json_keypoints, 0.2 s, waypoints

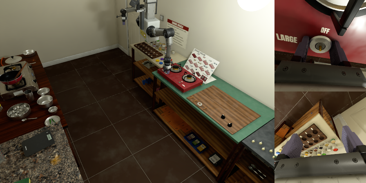R 199 -529 1138, 0 0 -100, -29 -96 0, 94. L 16 606 862, 0 0 -100, -24 97 0, 51. Base. Camera 1066 2339 2165, -27 -73 -63, -93 36 -1
{"right": {"points": [199.0, -529.5, 1257.7, 215.9, -474.8, 1137.8, 182.8, -583.9, 1137.6]}, "left": {"points": [16.4, 605.9, 982.0, 7.9, 640.4, 862.0, 25.0, 571.4, 862.0]}, "base": [0.0, 0.0, 0.000]}

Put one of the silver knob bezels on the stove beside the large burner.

{"right": {"points": [198.9, -529.7, 1257.9, 215.7, -475.1, 1138.0, 182.6, -584.2, 1137.8]}, "left": {"points": [16.3, 605.8, 982.0, 6.1, 647.6, 862.0, 26.8, 564.1, 862.0]}, "base": [0.0, 0.1, 0.000]}
